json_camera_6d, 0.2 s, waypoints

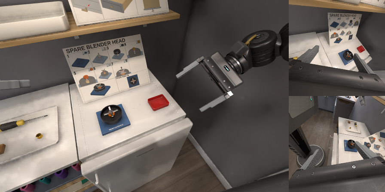R 141 -14 406, -82 55 18, -51 -83 22, 110. L -386 -38 385, 26 -16 95, 97 6 -25, 110. Base. Head -13 46. Camera 588, 0 -69 -73
{"right": {"position": [0.141, -0.014, 0.406], "rotation": [-0.273, -0.090, -0.958, -0.508, -0.832, 0.223], "gripper": 0.110}, "left": {"position": [-0.386, -0.038, 0.385], "rotation": [0.021, -0.986, -0.168, 0.966, 0.063, -0.250], "gripper": 0.110}, "base": [0.000, 0.000, 0.000], "head": [-0.227, 0.811]}

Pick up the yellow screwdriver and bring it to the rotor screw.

{"right": {"position": [0.142, -0.012, 0.404], "rotation": [-0.272, -0.088, -0.958, -0.508, -0.833, 0.221], "gripper": 0.110}, "left": {"position": [-0.386, -0.036, 0.383], "rotation": [0.021, -0.985, -0.171, 0.966, 0.064, -0.249], "gripper": 0.110}, "base": [0.021, 0.000, -0.010], "head": [-0.227, 0.811]}
